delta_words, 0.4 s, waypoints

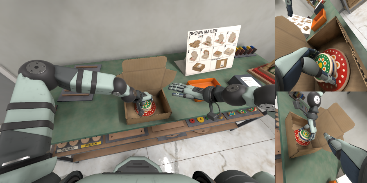R 213 431 279, -13 98 12, -69 -18 70, 24, tips 47 87 62, 22 120 82, 3 128 86, -15 122 82. L 45 541 321, 1 100 1, -77 2 -64, 75, tips 13 8 104, 18 -80 105, 3 -80 105, -10 -79 102. Base. Head 0 52. Camera 1375, 0 79 61, 100 0 0

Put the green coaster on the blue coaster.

R right 0 tipaway 0 close 1t500500500i500499501m500500500r500500500 L up 1 open 2t500501500i500499500m500499500r500498500 B500500500 E500499
